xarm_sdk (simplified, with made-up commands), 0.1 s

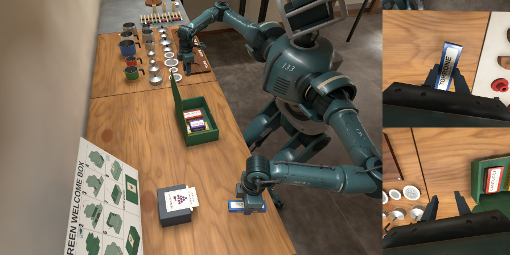R 398 -350 944, 1 -1 -100, -2 100 -1, 40. L 425 406 914, 0 0 -100, 32 95 0, 35. Base. Camera 692 709 1685, -19 -66 -73, -95 30 -2
right.set_servo_cartesian([398.1, -349.8, 943.8, -179.2, 0.3, -179.1])
right.set_gripper_position(310)
left.set_servo_cartesian([425.1, 406.4, 914.1, 179.8, 0.1, 161.4])
left.set_gripper_position(269)
base.move(0.0, 0.0, 0.0)

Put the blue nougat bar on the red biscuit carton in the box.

right.set_servo_cartesian([398.1, -349.9, 943.8, -179.2, 0.3, -179.1])
left.set_servo_cartesian([408.6, 353.9, 914.1, 179.8, 0.1, 164.4])
left.set_gripper_position(248)
